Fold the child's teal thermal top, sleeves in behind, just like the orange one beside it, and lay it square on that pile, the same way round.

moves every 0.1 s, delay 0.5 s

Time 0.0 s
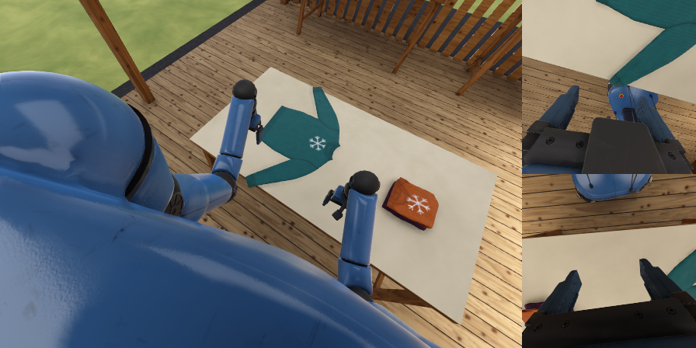C562 R574692314500600500414500551094e557649237 L487675388500600500586500449094e470641314 E531562

hold
B501501500
B504504500
B509509499
B514514498
B518518498
B522522498
B525525498
B528528497
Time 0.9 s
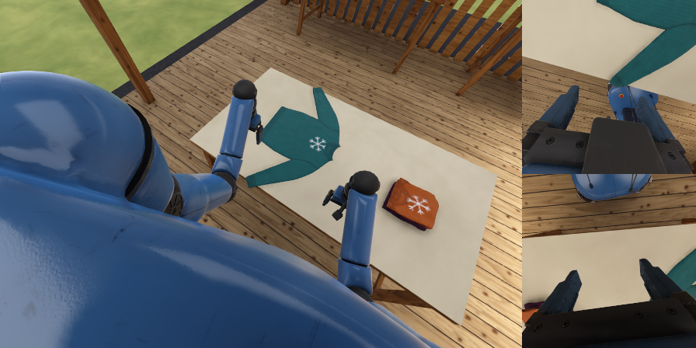C562 R574691314500600500414500551094e557649238 L487674388500600500586500449094e470641314 E531562

B530530497
B532532497
B533533497
B534534496
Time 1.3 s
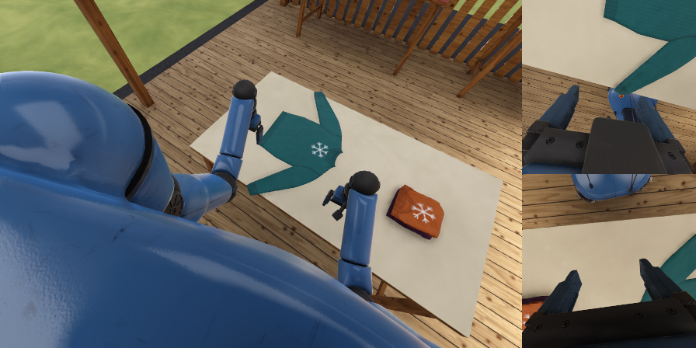C562 R574691314500600500414500551094e557649236 L487675388500600500586500449094e470641312 E531562

B535535496
L500500500 B535535497
B534534497
B532532497
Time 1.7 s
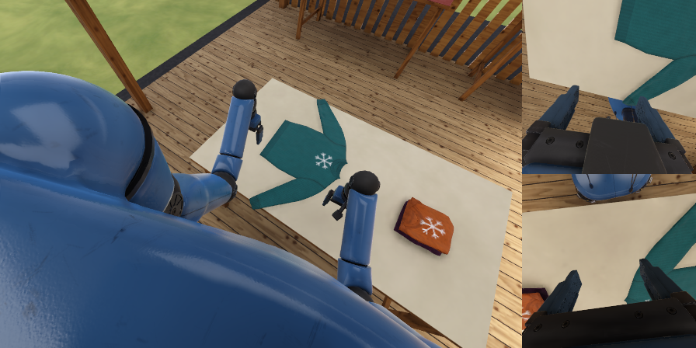C562 R574691314500600500414500551094e558649235 L487675388500600500586500449094e470641312 E531562

B530530497
B528528497
B525525497
B522522498
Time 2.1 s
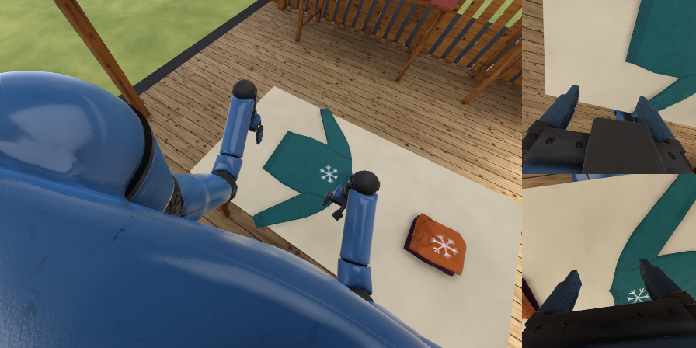C562 R574692314500600500414500551094e558649234 L487675388500600500586500449094e470641311 E531562

B518518499
B514515499
B510510499
B505506499
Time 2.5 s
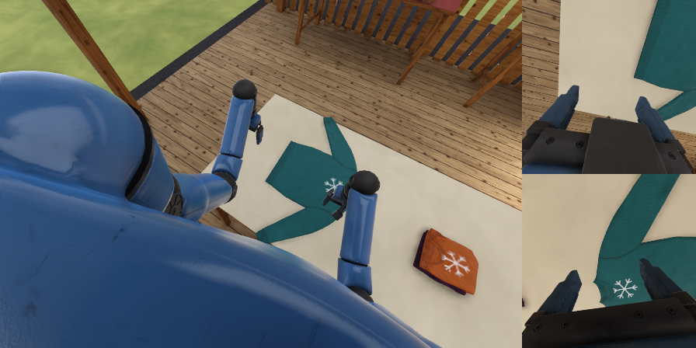C562 R574692314500600500414500551094e558649235 L487675388500600500586500449094e470641311 E531562

hold
hold
hold
hold
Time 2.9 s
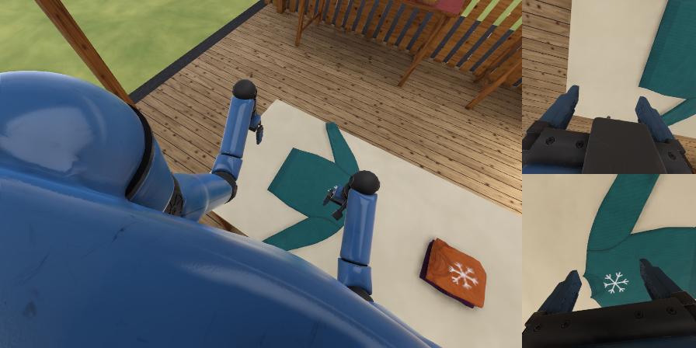C562 R574692313500600500414500551094e557649236 L487675387500600500586500449094e470641312 E531562

hold
hold
E494499
E473494
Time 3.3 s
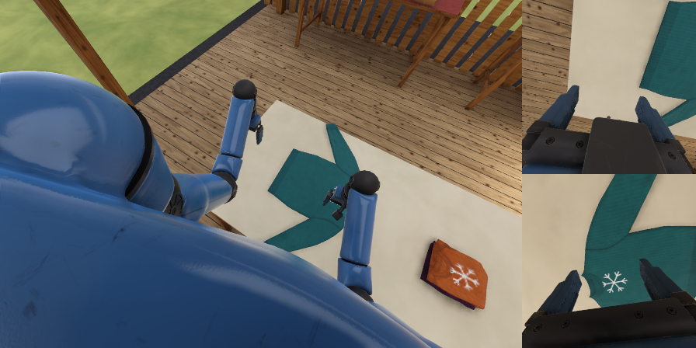C562 R574692314500600500414500551094e557649238 L487675388500600500586500449094e470641314 E531562

E442486
E412479
E396476
E400477
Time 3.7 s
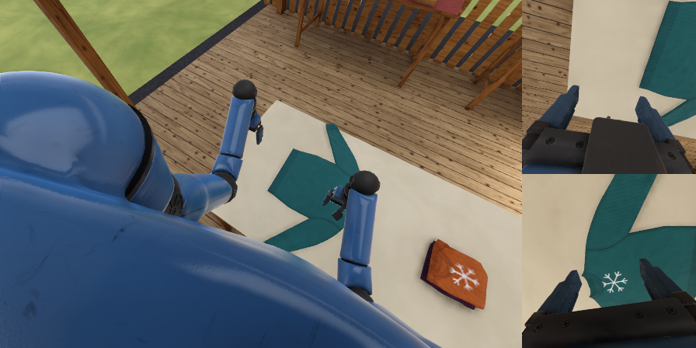C562 R574692314500600500414500551094e557649237 L487675388500600500586500449094e470641313 E531562

E424483
hold
hold
hold
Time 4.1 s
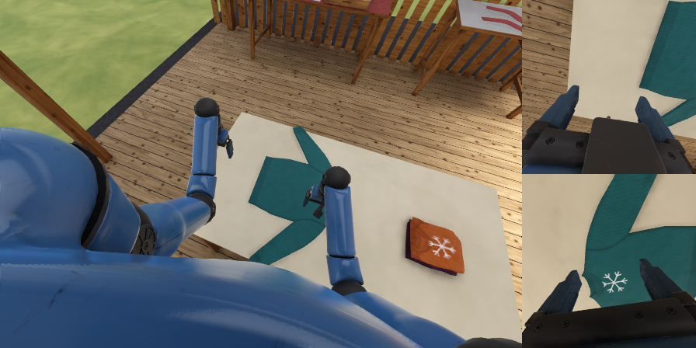C559 R551693329500600500404500527094e554650251 L448676378500600500596500473094e450642302 E516559

hold
hold
hold
hold
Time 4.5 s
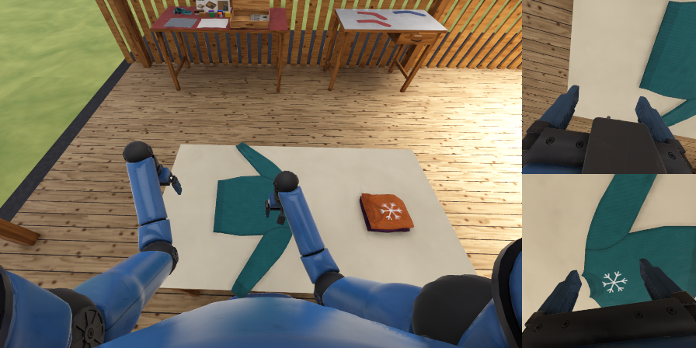C555 R519694339500600500400500496094e547651266 L406677353500600500600500504094e432643282 E498555

R501498504500497500500 L502499502500503500500
R502497508500494500497 L505499505500506500497
R504495513500491500500 L509499509500509500500
R505494517500488500500 L511499512500512500495
R505493520500485500500 L512498514500515500500
R506493521500484500493 L513498515500516500497
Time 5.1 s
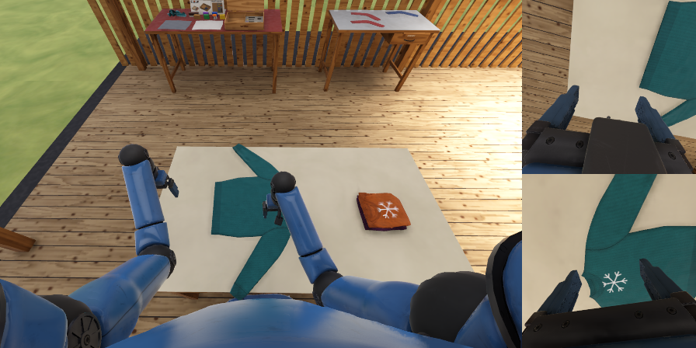C554 R518694339500600500400500494094e546651266 L404677352500600500600500505094e431643281 E497554

R506492522500483500500 L514498515500516500500
R506492522500483500500 L514498515500516500500
R506492522500484500500 L514498515501517500500
R506492522501484500495 L513499515500517500495
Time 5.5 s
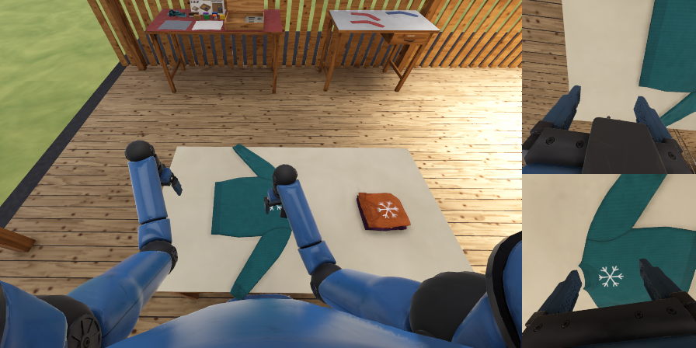C554 R519691346500600500402500478091e545650271 L408677357500600500599500489089e432642284 E497554

R506491522501484500500 L514498515500516500500
R505492522500484500500 L514498515500516500500
R505492522500483500500 L514498515500516500500
R506492522501483500495 L513498515500516500495
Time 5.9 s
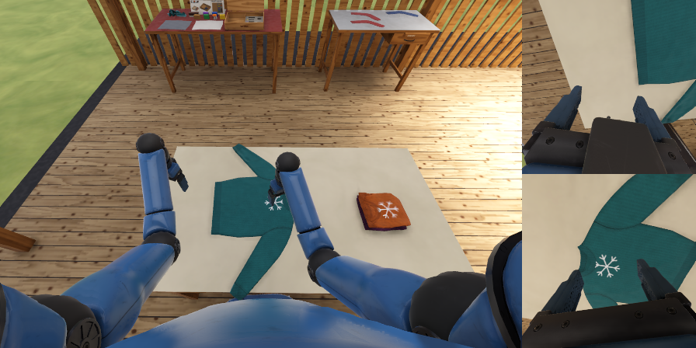C554 R522688356500600499411500454086e544647280 L415676364500600500593500464086e434639289 E497554

R506492522501484499500 L513498515501516499500
R506491522500484499500 L514498515501516499500
R506491522500484500500 L514498515500517500500
R506492522500483500495 L514498515500517500495
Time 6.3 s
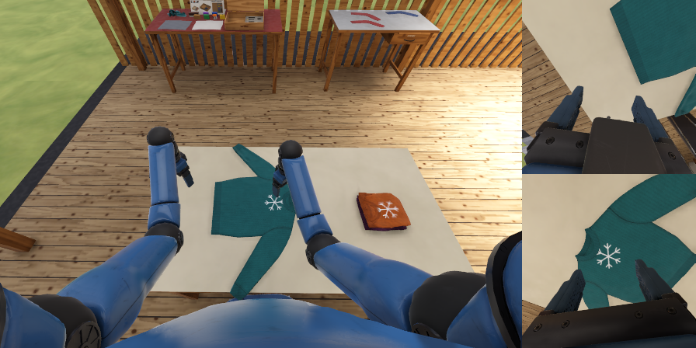C554 R524685366500600500426499433081e543643289 L421675370500600499581500441081e435636294 E497554

R506492522500483500500 L513498515500516500500
R506492522501484500500 L514498515500516500500
R506492522501484500500 L514498515500516500500
R505492522500484500495 L514498515501516500496
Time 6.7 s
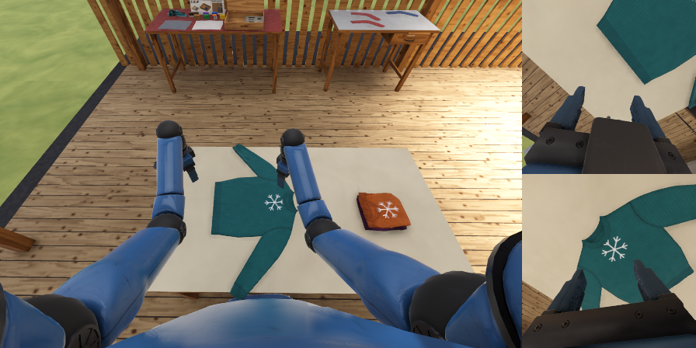C554 R527681376500600500446500416076e543637298 L427675377500600500563500423076e437633299 E497554

R505491522500484500500 L514498515501516500500
R506492521500484500500 L513498514500516500500
R506493518500486500500 L511498513500514500500
R504494515501488500500 L509498511500511500497
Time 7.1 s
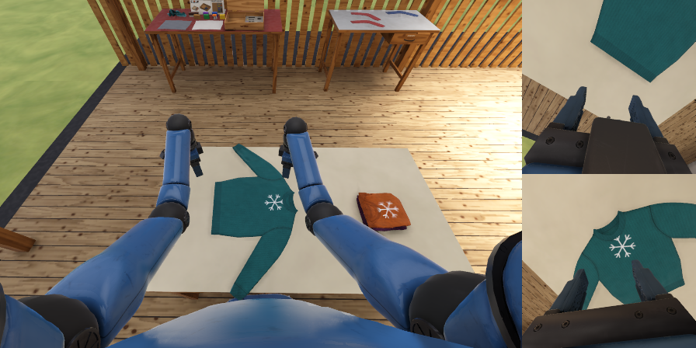C554 R530678386500600500469500405071e543631306 L433674384500600499542499409071e440628305 E497554

R502495512501491500500 L507499507500508500500
R502496508500494500497 L505499504501506500500
R501497503500497500500 L503499502
L501499501500501500500
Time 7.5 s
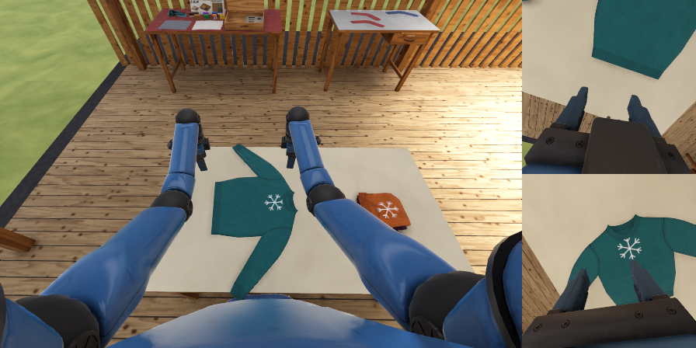C554 R532674395500600499493499400066e543622316 L439673391500600500518500402067e442622311 E497554

L500499500
R500500500
hold
hold
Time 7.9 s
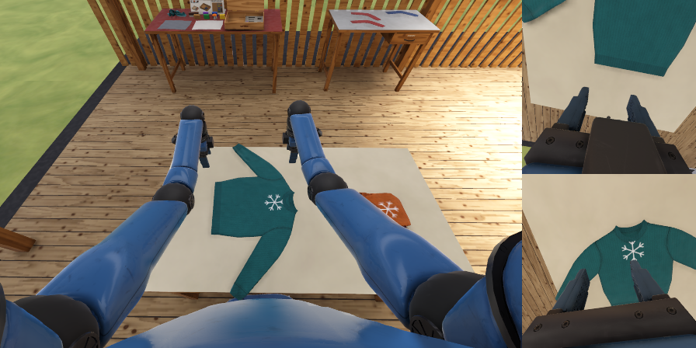C554 R533673400500600500506500400066e544616321 L442673394500600500506500400064e444618314 E497554

hold
hold
hold
R501499499 L500499499
hold
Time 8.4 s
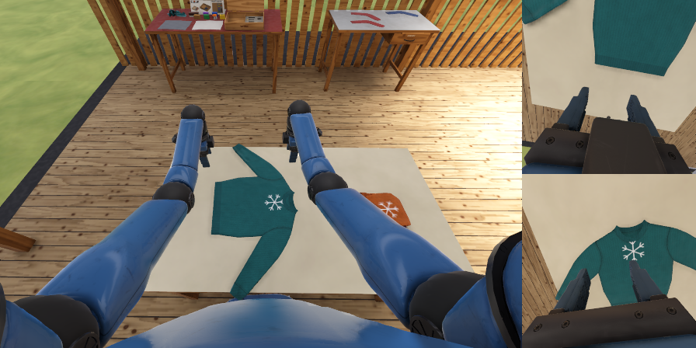C554 R533673400500600500506500400063e544615321 L442673394500600500506500400064e444618314 E497554

R500500499
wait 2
L500500499
R500502500 L500502499
R500507500e500508500 L500507500e500508500
R500513500e500516500 L500513500e500515500
R500518500e500520500 L500518500e500520500
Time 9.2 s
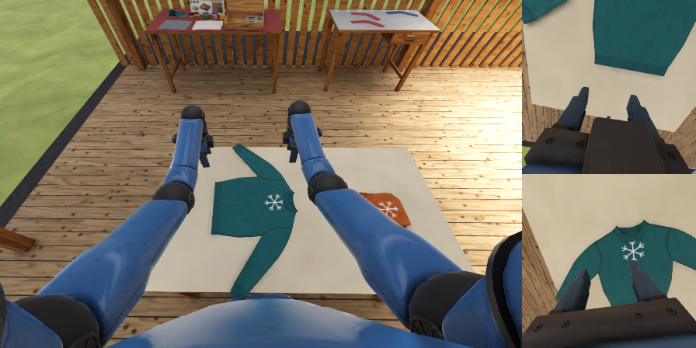C554 R533673400500600500506500400063e544616321 L442673394500600500506500400064e444618314 E497554

R500521500e500521500 L500521500e500521500
R500526500e500521500 L500526500e500522499
R500526500e500521500 L500526500e500521500
R500522500e500521500 L500522500e500521500
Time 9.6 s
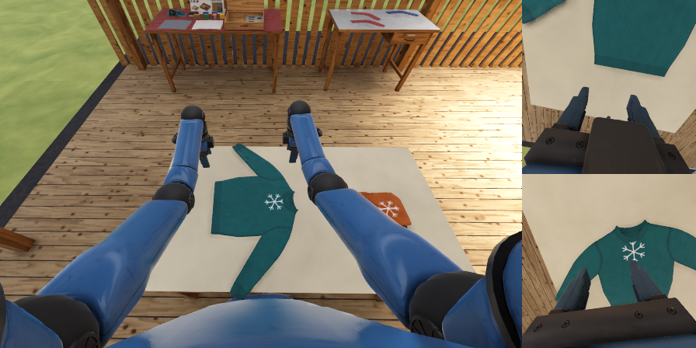C554 R533673400500600500506500400063e544615321 L442673394500600500506500400064e444617314 E497554

R500519499e500522499 L500519499e500521500
R500519499e500521499 L500519499e500521499
R500520500e500520500 L500520500e500520500
R500521500e500521500 L500521500e500521500
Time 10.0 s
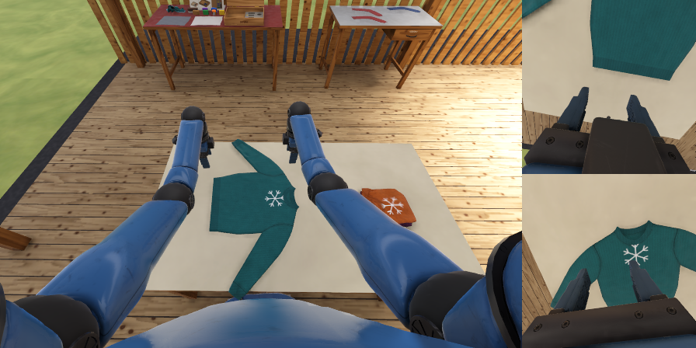C554 R533674400500600500506500400063e544615321 L442675394500600500506500400064e444617314 E497554

R500521500e500522500 L500521500e500522499
R500520500e500522500 L500521499e500522499
R500519500e500521500 L500520499e500521500
R500520499e500521500 L500520500e500521500
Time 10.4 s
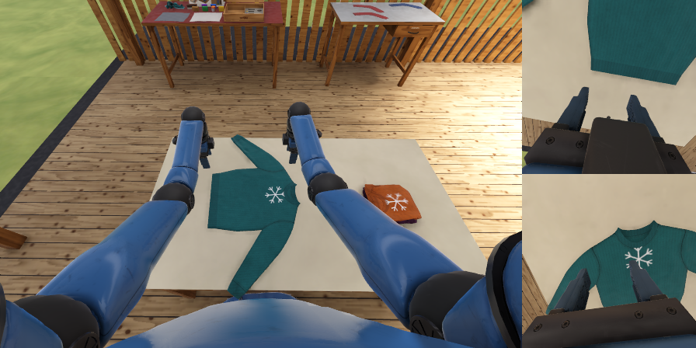C554 R533674400500600500506500400063e544615321 L442675394500600500506500400064e444617314 E497554

R500521499e500521500 L500520500e500521500
R500521500e500521500 L500520500e500521500
R500520500e500521500 L500520500e500521500
R500520500e500521500 L500521500e500521500
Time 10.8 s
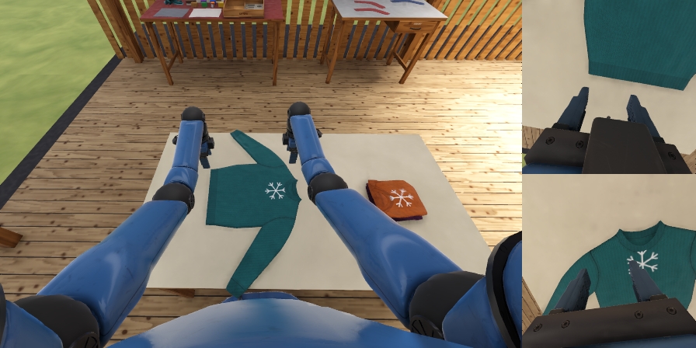C554 R533674400500600500506500400063e544615321 L442675394500600500506500400064e444617314 E497554

R500519500e500521500 L501519499e500521499
R500515500e500521500 L501515499e500521500
R500509499e500516500 L500509500e500515500
R500504499 L500504500
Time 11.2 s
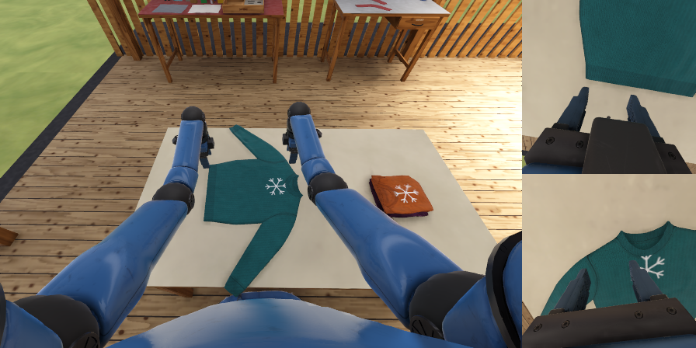C554 R533674400500600500506500400063e544615321 L442674394500600500506500400064e444617314 E497554

hold
L500500499
hold
hold
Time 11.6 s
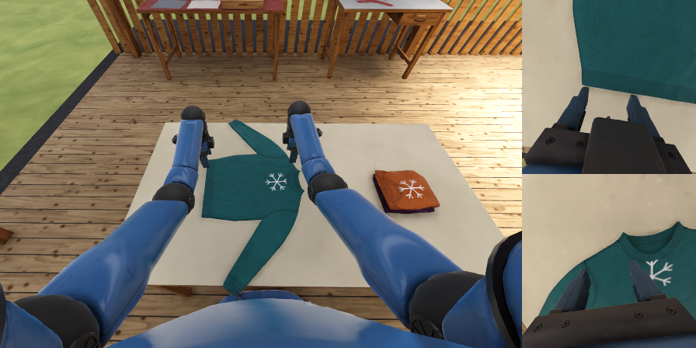C554 R533673400500600500506500400063e544615321 L442673394500600500506500400064e444617314 E497554

R500504500 L500504500
R500507500 L500507500
R500510500 L500510500
R500513500 L500513500
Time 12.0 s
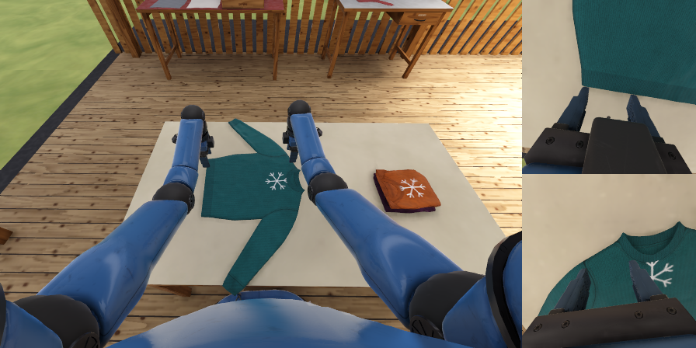C554 R533672400500600500506500400063e544616321 L442673394500600500506500400064e444618314 E497554

R500516500 L501516499
R499518500 L501517499
R499518500 L501518500
R499517500 L500517500501500499500
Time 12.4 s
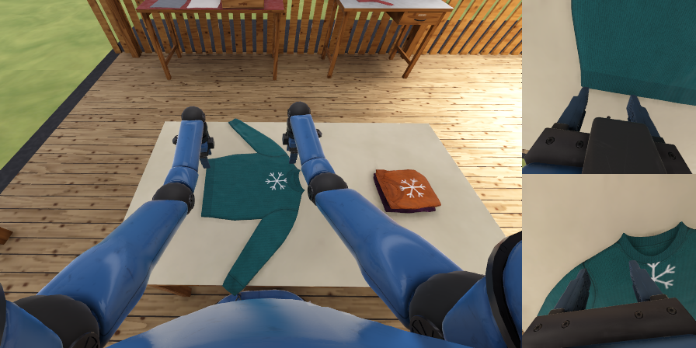C554 R533675400500600500506500400063e544616321 L442675394500600500506500400064e444618314 E497554

R500515500 L500515500
R500512500 L500512499
R500509500 L501508500
R500507500 L501507500
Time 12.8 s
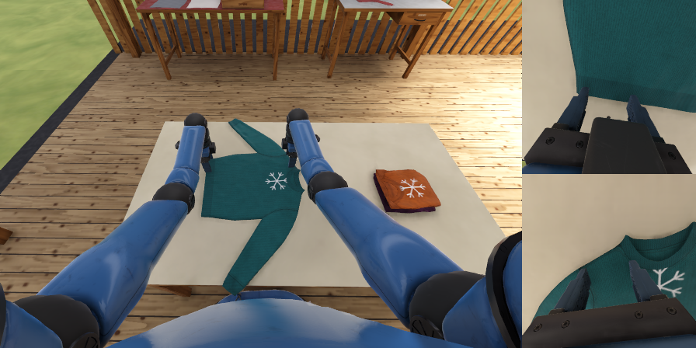C554 R533682400500600500506500400063e544615321 L442682394500600500506500400064e444618314 E497554

hold
hold
hold
hold
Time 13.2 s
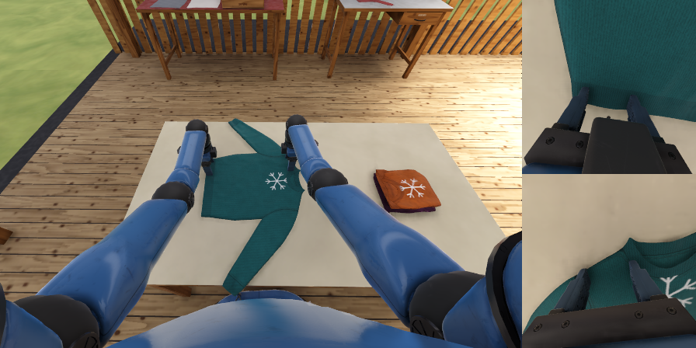C554 R533688400500600500506500400063e543613322 L442688394501600500506500400064e444617315 E497554

hold
R500504500500500500493 L500505500500500500492
hold
hold
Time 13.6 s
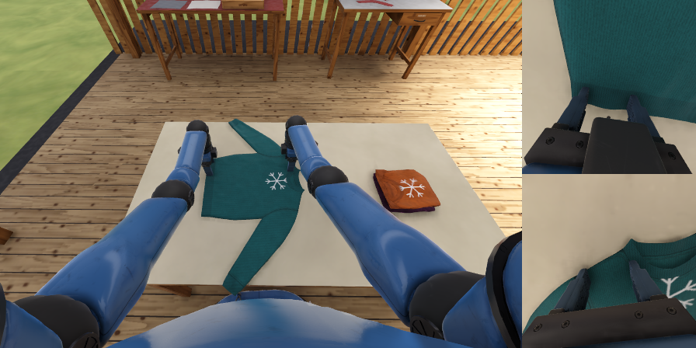C554 R533689401500600500506500400063e543612324 L442689395500600501506500400064e444616316 E497554

hold
hold
hold
hold
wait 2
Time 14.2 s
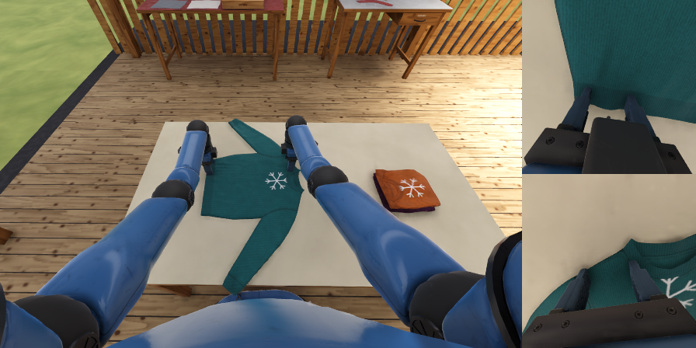C554 R533689401500600500506500400057e543612324 L442689395500600500506500400056e444616316 E497554

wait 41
R500504500500500500491 L500505500500500500492
hold
hold
hold
hold
hold
R500504500500500500492 L500505500500500499491
hold
hold
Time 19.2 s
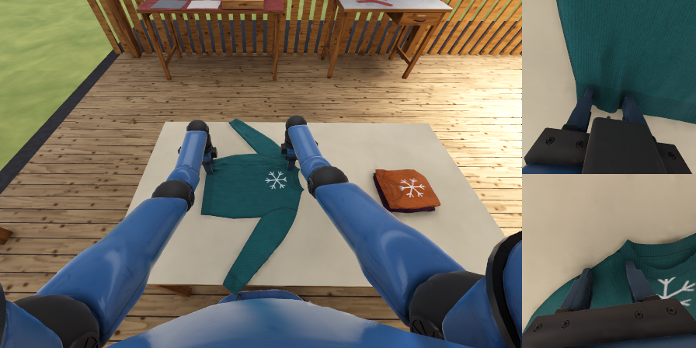C554 R533689401500600500506500400047e543612324 L442689395500600501506501400048e444616316 E497554

hold
R500505500500500500492 L500505499499500500492
hold
L500505500
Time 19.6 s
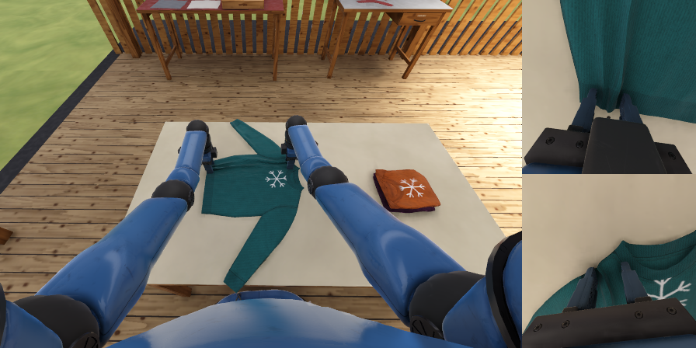C554 R533689401500600500506500400040e543612324 L442689395501600501506501400040e444616316 E497554

L500505500500500500500
R500504500500500500492 L500505500500500500492
hold
hold
hold
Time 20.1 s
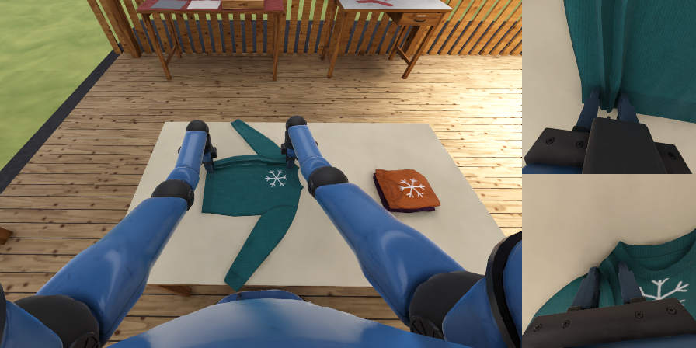C554 R533689401500600500506500400032e543612324 L442689395500600500506500400032e444616316 E497554

R500505500500500500492 L500505500500500500492
hold
R500505500500500500497
hold
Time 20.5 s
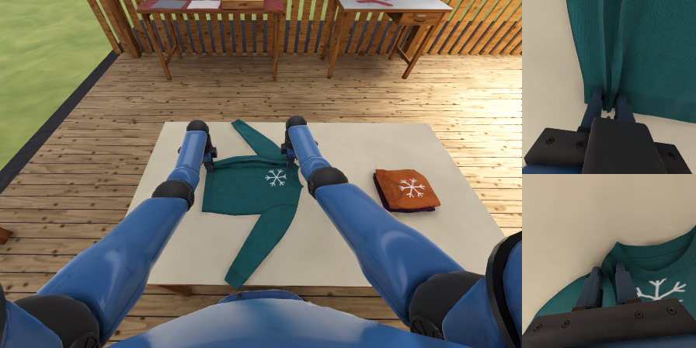C554 R533689401500600500506500400024e543612324 L442689395500600500506500400024e444616316 E497554

R500505500499500500495 L500505499499500500493
hold
L500505500500500499497
hold
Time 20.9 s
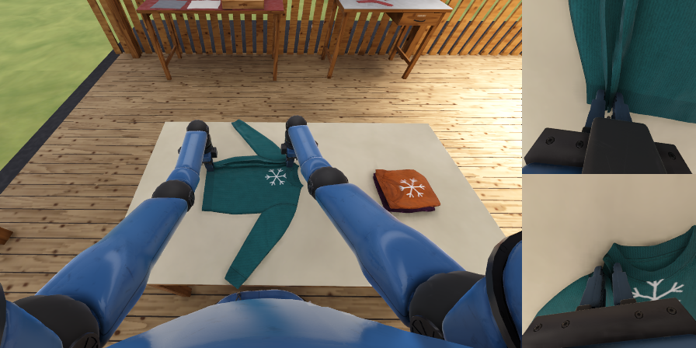C554 R533689401500600501506501400014e543612324 L442689395500600501506501400016e444616316 E497554

R500505500500500500495 L500505499499500500500
R500505500500500500495
hold
L500505500500500500490
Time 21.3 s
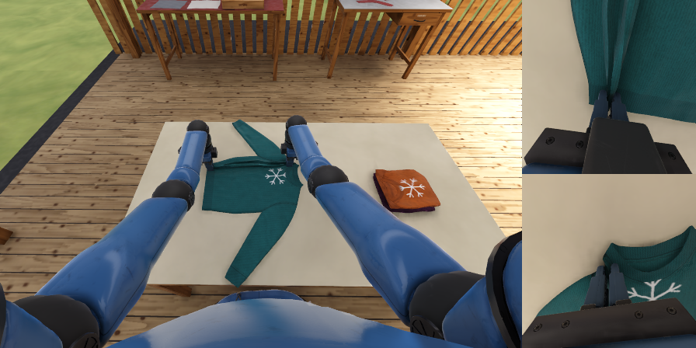C554 R533689401499600500506500400009e543612324 L442689395500600501506501400006e444616316 E497554

hold
hold
hold
hold
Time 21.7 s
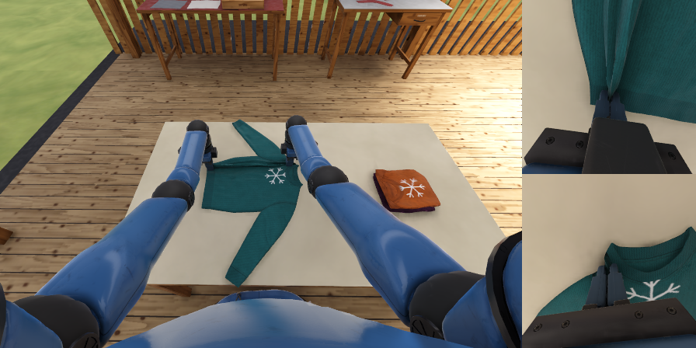C554 R533689401499600500506500400006e543612324 L442689395500600501506501400006e444616316 E497554

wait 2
R501500500 L499501499
R501495500501500499500 L499495499
R500487500502500499500 L499487500501500500500
R500479499502500500500 L500480500502500500500
R501475498503500500500 L500475498502500500500
R501473499503500500500 L500473498502500500500
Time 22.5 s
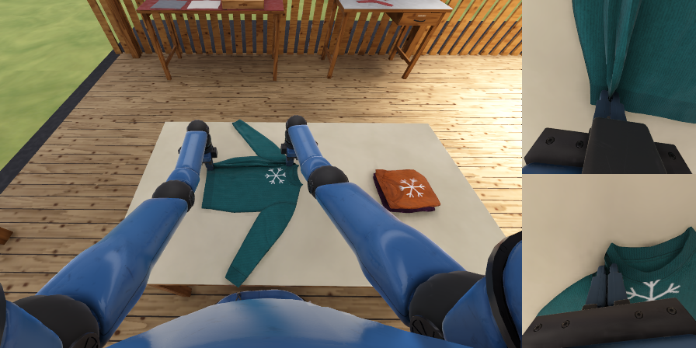C554 R533689401499600500506500400006e543612324 L442689395500600501506501400005e444617316 E497554

R500474500504500500500 L499473500504500500500
R500474501506500500500 L499474501506500500500
R500474500506500500500 L500475500507500501500
R500473499507500500500 L500473500507500501500
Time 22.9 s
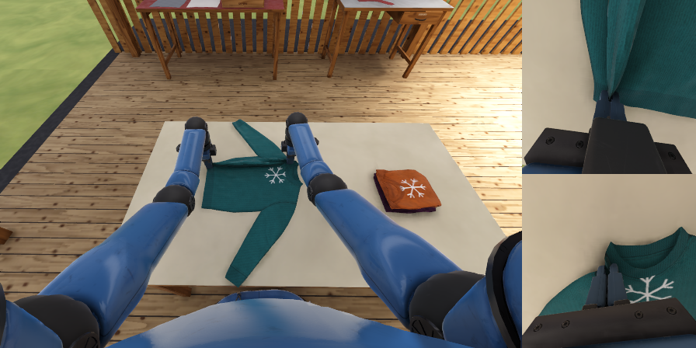C554 R533683400500600502506502400006e544617320 L442683394500600502506502400005e444619312 E497554

R500473498508500500500 L500473499507500500500
R500473499507500501500 L500473499507500500500
R500473500507500501500 L500474499507500501500
R500474500507500500500 L500473501507500501500
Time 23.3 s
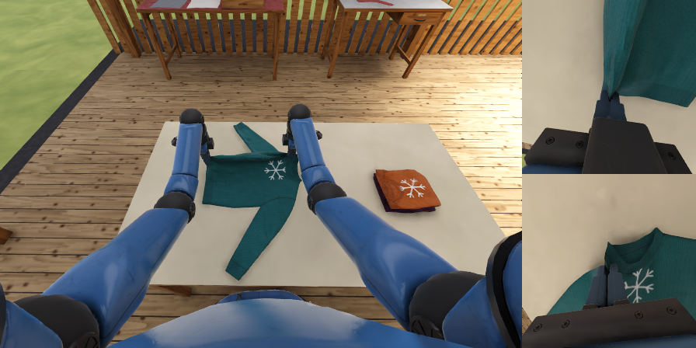C554 R533672400500600509506509401006e544622316 L442672394500600508506508401005e444623309 E497554

R500474501507500500500 L499473501508500500500
R500473501507500500500 L499473501508500500500
R500472501508500500500 L500473501507500500500
R499472501508500501500 L500472502507500501500
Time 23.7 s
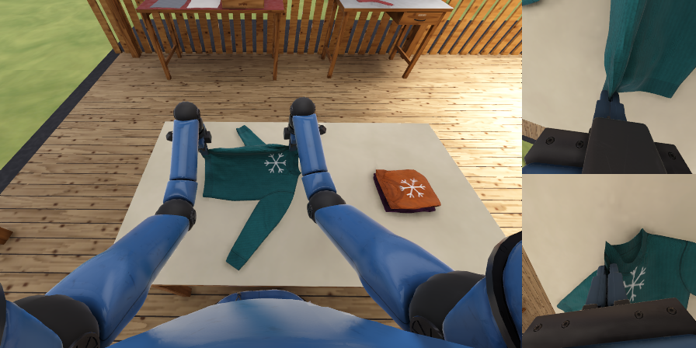C554 R533659400499598520506520402006e544625313 L442660394500598519506519402005e444627306 E497554

R500473502507500501500 L500472502507500501500
R500473502507500500500 L500473502507500500500
R500472502507500500500 L499473502508500500500
R500472502507500500500 L499472502508499501500
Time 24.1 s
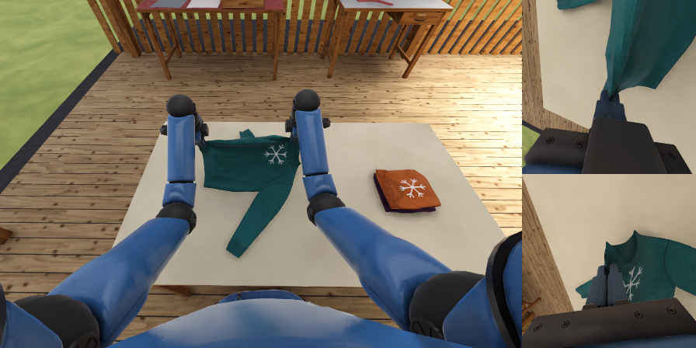C554 R533648400499595531506531405006e544627311 L442648394499595531506531405005e444628305 E497554

R500472502507500500500 L499472502507499501500
R500472501507500501500 L500472502507500500500
R500473501507500501500 L500472503507500500500
R500473502507500500500 L499473502507500501500
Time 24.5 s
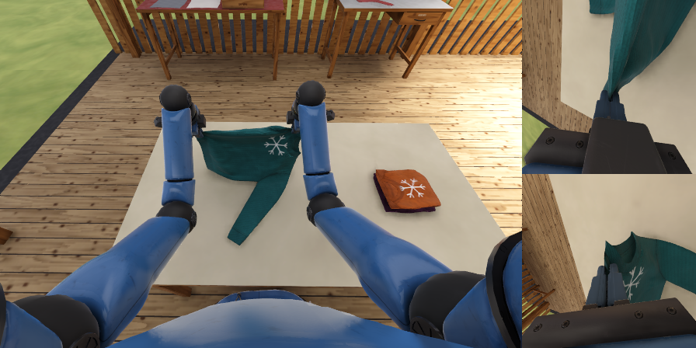C554 R533635401498591541505541409006e544627311 L442635395498591540505540409005e444627306 E497554

R500472503507500500500 L499473502507500501500
R500472503507500501500 L500473503507500500500
R500473503507500501500 L500473504507500500500
R500473505507500500500 L500472505507500500500
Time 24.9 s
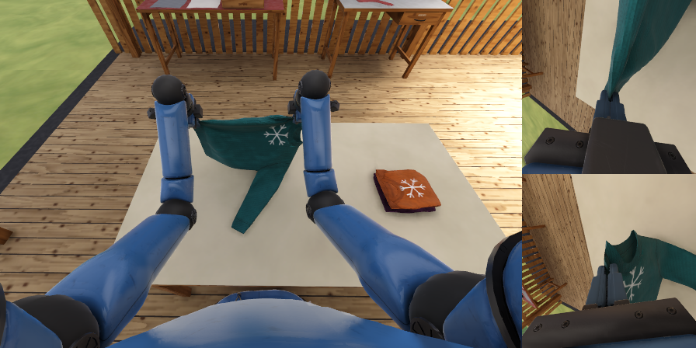C554 R532623402497586551505551414006e543625313 L442623396497586550505550414005e445626307 E497554

R500472507507500500500 L499472507507500500500
R499472508507500500500 L499472509507500501500
R499472510507500500500 L499472510507500501500
R499473511506500501500 L499473511507500500500
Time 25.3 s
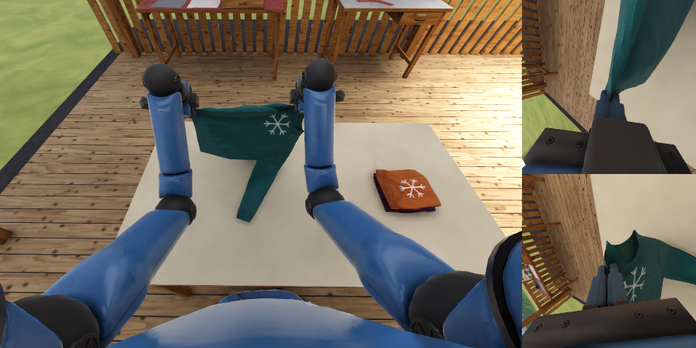C554 R532611403497580560505560420006e543623315 L442611397497581559505559419005e445623310 E497554

R500473511506500501500 L499473512507500500500
R500473512507500500500 L499474512507500501500
R500474513507500500500 L499474513507500501500
R499474513507500500500 L499474513507500500500
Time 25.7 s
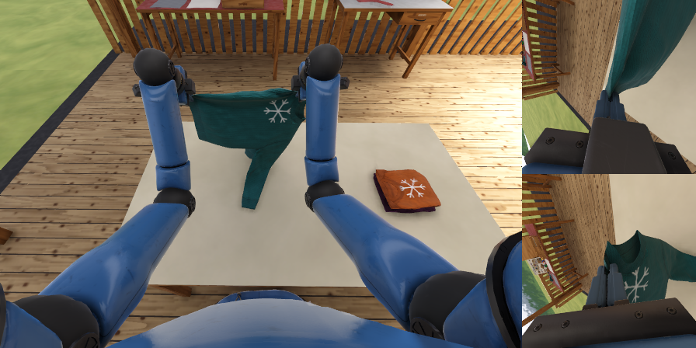C554 R532598406496574568505568427006e542619318 L441599400496574567505567426005e444619313 E497554

R499475513507500500500 L499476513506500500500
R499477513506500501500 L499477514507500500500
R499477514506500501500 L499478515507500501500
R500479515506500500500 L499478515506500501500
